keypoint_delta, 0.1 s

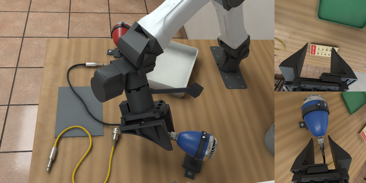R 133 599 398, 35 78 -53, -30 -44 -85, 48. L 84 551 110, 1 100 3, 12 2 -99, 75. Camera 663, 7 74 67, 100 -9 0

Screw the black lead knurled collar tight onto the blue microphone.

R507512527473477431481439458 L500500500
